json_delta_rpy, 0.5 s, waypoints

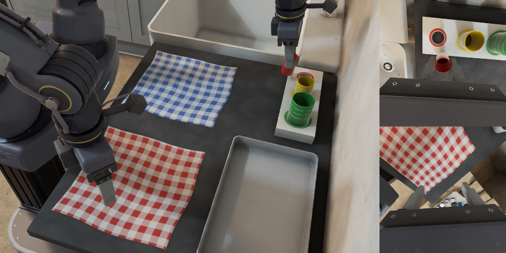R 363 -289 144, 0 0 -100, 77 -64 -1, 81. L 631 233 89, 19 0 -98, 1 -100 0, 31. Base. Camera 630 -592 676, -21 65 -73, 95 31 0

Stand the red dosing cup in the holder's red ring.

{"right": {"position": {"x": -0.1, "y": 0.0, "z": 0.1}}, "left": {"position": {"x": 49.7, "y": 15.6, "z": -4.5}, "rotation": {"roll": 0.1, "pitch": -0.3, "yaw": 0.0}, "grip": 0.23}, "base": {"forward": 0.0, "left": -0.1, "turn_left": 0.0}}
